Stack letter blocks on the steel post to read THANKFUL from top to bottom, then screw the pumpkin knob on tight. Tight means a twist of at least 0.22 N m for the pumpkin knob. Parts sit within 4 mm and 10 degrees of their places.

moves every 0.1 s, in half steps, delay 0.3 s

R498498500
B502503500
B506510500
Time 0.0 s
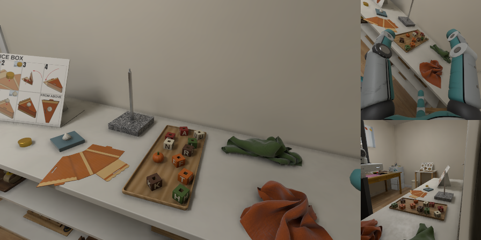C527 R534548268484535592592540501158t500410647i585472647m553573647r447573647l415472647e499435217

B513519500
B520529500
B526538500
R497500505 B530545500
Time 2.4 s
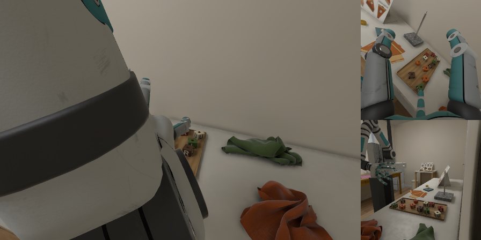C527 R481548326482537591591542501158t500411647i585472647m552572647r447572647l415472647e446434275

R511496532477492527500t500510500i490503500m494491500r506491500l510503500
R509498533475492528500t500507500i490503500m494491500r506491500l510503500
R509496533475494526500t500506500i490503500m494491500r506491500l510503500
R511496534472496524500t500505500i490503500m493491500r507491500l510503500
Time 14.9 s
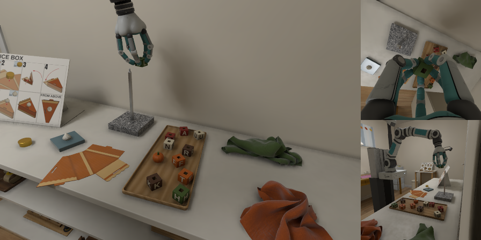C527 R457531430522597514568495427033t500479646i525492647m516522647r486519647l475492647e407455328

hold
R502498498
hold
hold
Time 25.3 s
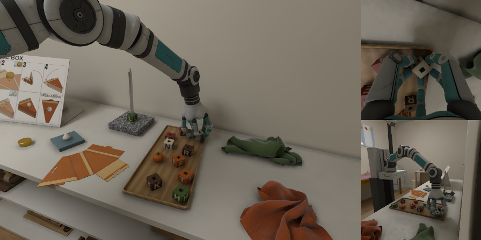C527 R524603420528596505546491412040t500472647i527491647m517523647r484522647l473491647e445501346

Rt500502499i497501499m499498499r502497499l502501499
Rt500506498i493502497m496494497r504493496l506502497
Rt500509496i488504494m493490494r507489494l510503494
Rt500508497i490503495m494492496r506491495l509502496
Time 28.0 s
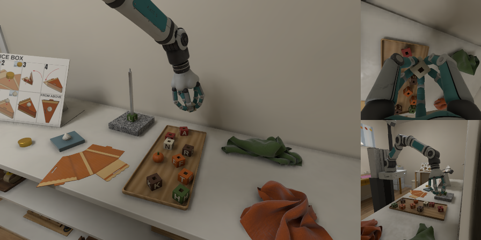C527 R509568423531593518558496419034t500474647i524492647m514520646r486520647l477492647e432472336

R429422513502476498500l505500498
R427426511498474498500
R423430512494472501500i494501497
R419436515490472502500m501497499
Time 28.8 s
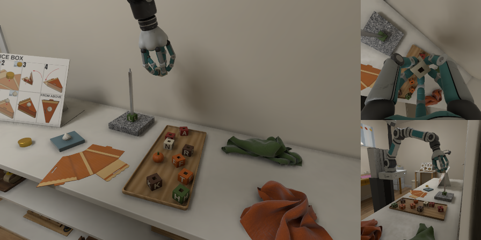C527 R477537430524594526584494446034t500474647i524492647m514521646r486520647l477492647e414455326

R421470514491478504500
R439478511493484504500
R462488506495490503500
R486494501
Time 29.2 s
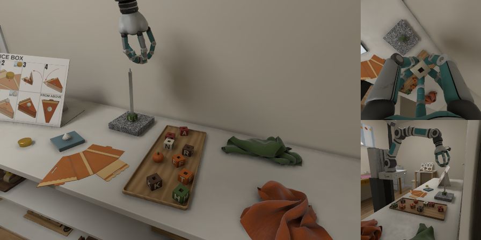C527 R458529434517596522593492463034t500474647i524492647m514521646r486520647l477492647e409454327

R500498498
hold
hold
hold
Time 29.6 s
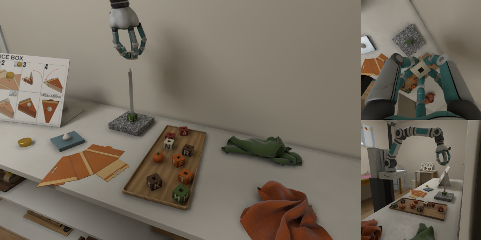C527 R453528435515597520594493468034t500474647i524492647m514521646r486520647l477492647e407454328

hold
R502498498
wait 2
R493514506500500502500
R487530515501500504500
R485538517
R486534513500498502500
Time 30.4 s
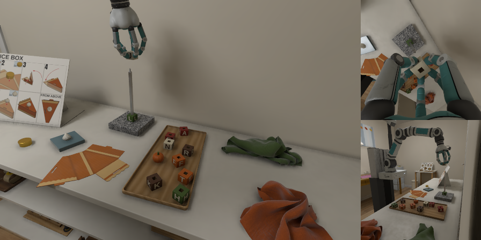C527 R452529436514597521594493467034t500474647i524492647m514521646r486520647l477492647e408455328

R493530504500498502500
R498530498500500502500
R502530498
R502530498
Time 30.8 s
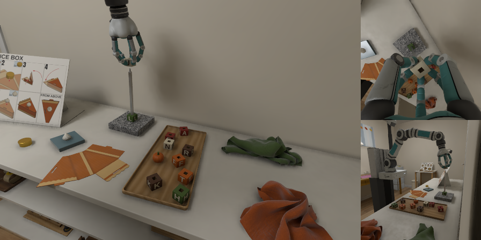C527 R450537439512597521595495468034t500474647i524492647m514521646r486520647l477492647e408457331

R502532498
R502538498
R500544498
R499542496502500498500
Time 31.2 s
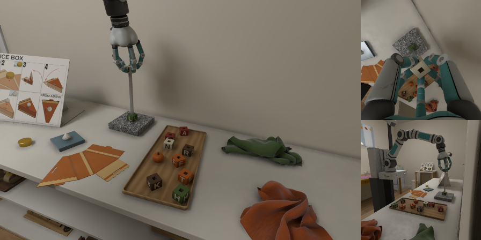C527 R450544439512597521595495468034t500474647i524492647m514521646r486520647l477492647e408458333

R499526494509500492500
R499508494518500486500
R496500493525502481500r500496499
R496502491525502481500
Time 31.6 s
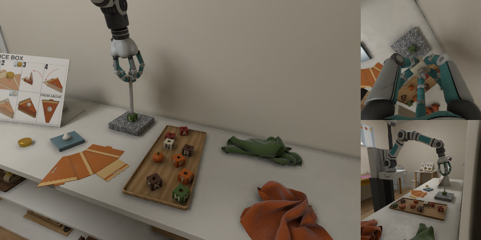C527 R450553439514596523594494468034t500474647i524492647m514521646r486520647l477492647e408458333

R496502491523500481500
R496502493519500484500
R499502494507500494500
R502508498496500503500
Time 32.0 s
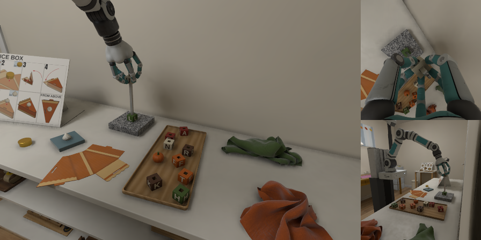C527 R449553438527588538593486465035t500474647i527492648m516521647r486520647l477492646e404453327

R502536498495500503500
R499566496
R499582496
R501584496
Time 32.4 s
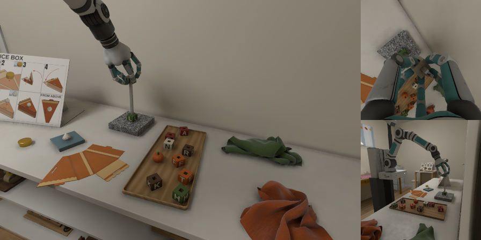C527 R449556438529587540593485465035t500474647i528492648m516521647r486520647l477492646e404453327

R501586496
R499586496
R499580496
R499568496
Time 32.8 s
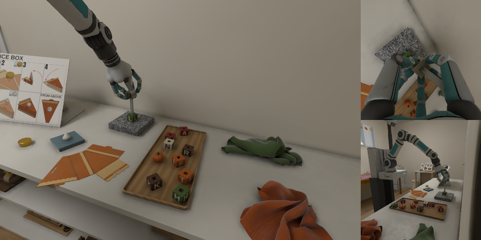C527 R449574438529587539593485465035t500474647i527492647m516521647r486520647l477492646e406459335

R499550496
R499534496t500504498i493500498m499497499r500497499l503500499
Rt500501500i498500500m500499500r500499500l501500500
Rt500499500i500499500m501500500r499500500l500499500
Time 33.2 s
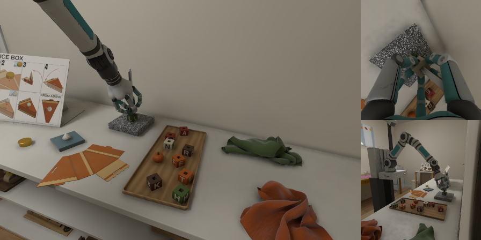C527 R449588438529587539593485465035t500474647i527492647m516521647r486520647l477492646e408465341

R502504498498500500500i500499500r499500500l499499500
Rt500499500i500499499m500500499r499501500
Rt500499500i500499499m501501500r499501500l498499500
Rt500497500i502499499m502503500r498503500l497499500
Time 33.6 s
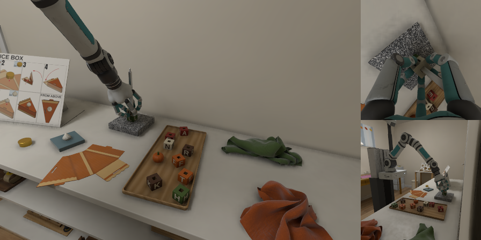C527 R449590438528587539593485465038t500473647i529492648m517523647r486521647l476492646e409466342

Rt500495500i503498499m503504500r496504500l495498500
Rt500496499m502503499r497503499l496499500
Rt500499499i500499499m500500499
Ri498500500m499499500
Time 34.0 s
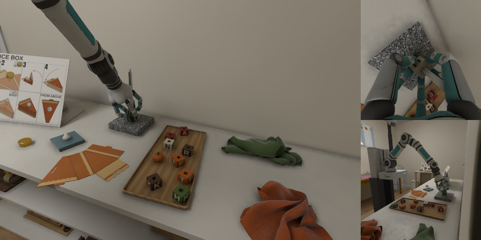C527 R449590438528588539593485465043t500470647i531491647m518525647r484524647l473491646e409466342

R502492498t500498500i499500500m501501500r498502500l497499500
R502470498t500497500i501500500m502502500r498503500l496499500
R502442498
R500414498
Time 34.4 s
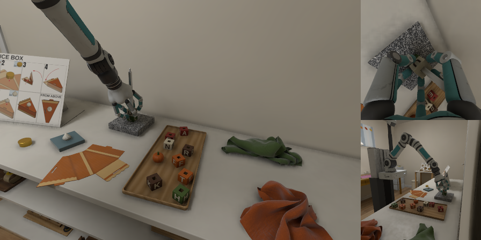C527 R449590438528588539593485466047t500469646i531490647m518525646r482526646l471490646e409466342

R500398498
R502390498
R502390498
R502390498
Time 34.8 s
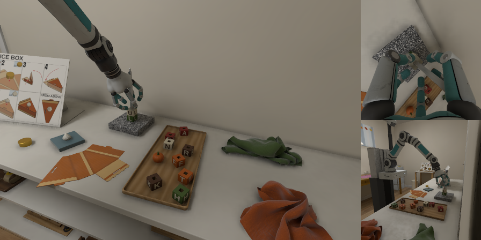C527 R449573438529587539593485465052t500466646i532490647m520527646r480528647l467489646e406459334

R502390500
R502392498
R503394495
R515404483500504502500
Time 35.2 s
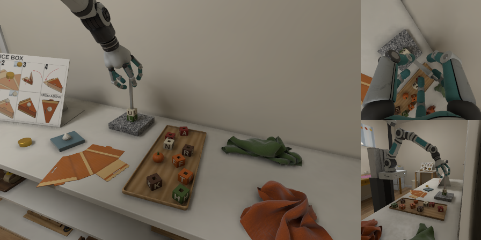C527 R449550438528588539593485465052t500466646i532490647m520527646r480528647l467489646e403452325

R532424465500510502500
R550468445501514504500
R561512428501518504500
R568534423501520504500
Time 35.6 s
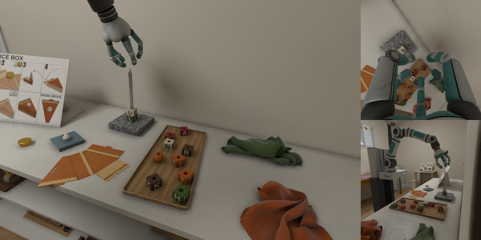C527 R452530434529588538592486462052t500466646i532490647m520527646r480528647l467489646e402448317

R567538421501520504500
R568542423501522506500
R566544425501524506500
R563550428501524504500
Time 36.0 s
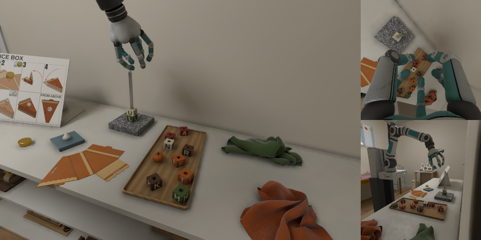C527 R465535418531588535586490450052t500466646i532490647m520527646r480528647l467489646e404445310

R559556431499522504500
R554564436497522507500
R551570440495520507500
R548578443493518507500
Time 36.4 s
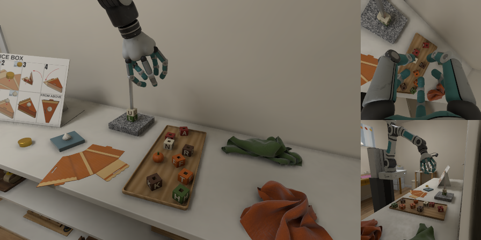C527 R479546403533589530577493436052t500466646i532490647m520527646r480528647l467489646e407445308

R546580446493518507500
R542582448491518508500
R541584453491518506500
R540584455491516506500
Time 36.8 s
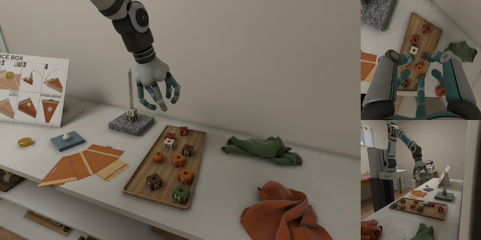C527 R489563390531593522567495426052t500466646i532490647m520527646r480528647l467489646e415449312

R536578458491514506500
R529562463491512504500
R519544476495510503500
R509522486
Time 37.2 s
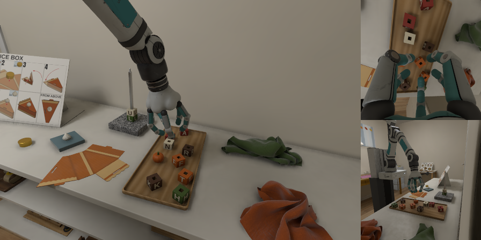C527 R497581380528595512558493419052t500466646i532490647m520527646r480528647l467489646e425455318

R503506493
hold
hold
hold
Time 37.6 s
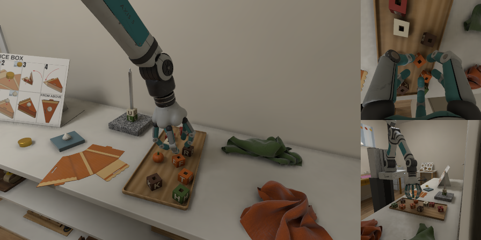C527 R500588377527596508554492416052t500466646i532490647m520527646r480528647l467489646e429458320

R498498500
hold
R498498500
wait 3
R506512491498500498500
R513526483
R511536485
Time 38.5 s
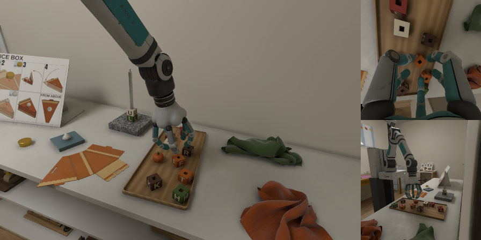C527 R500588377527596508554492416052t500466646i532490647m520527646r480528647l467489646e429459320

R507538493
R502536498
R500532498
R500528498
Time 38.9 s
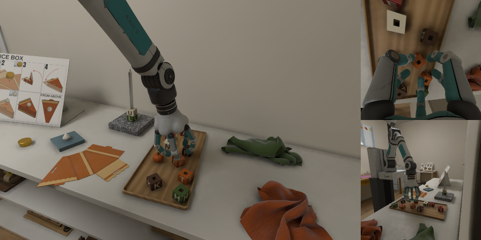C527 R502595375527596507554491417052t500466646i532490647m520527646r480528647l467489646e433462322

R500522498t500502500i498500500m499500500r501498500l501500500
R498512498t500505500i495501500m497497500r502496500l504501500
R498504498
Rt500505500i495502500m498497500r503496500l504502500
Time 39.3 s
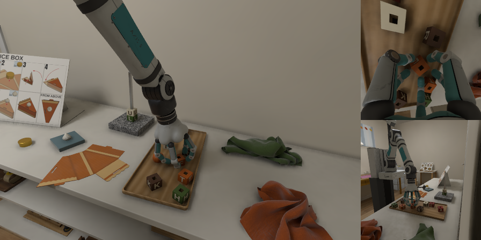C527 R502602375527596507554491417052t500466646i532490647m520528646r480528647l467489646e436465324

Rt500505500i495502500m498497500r503496500l504502500
Rt500505500i495502500m498497500r503496500l504502500
Rt500505500i495502500m498497500r503496500l505501500
Rt500501500i495502500m498496500r503496500l505501500
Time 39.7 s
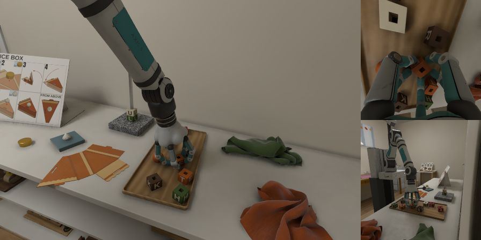C527 R502603375528596507554491417041t500472647i527491647m517524646r483523647l472491646e436466325

Rt500499500i499500500m501500500r500500499l505501500
Rt500503499i496501498m499498499r502496498l503501499
Rt500507497i491503495m496494497r505493496l506502496
Rt500509497i489503495m494492496r505492496l508503496
Rt500507497m495493497r505492496l508502496
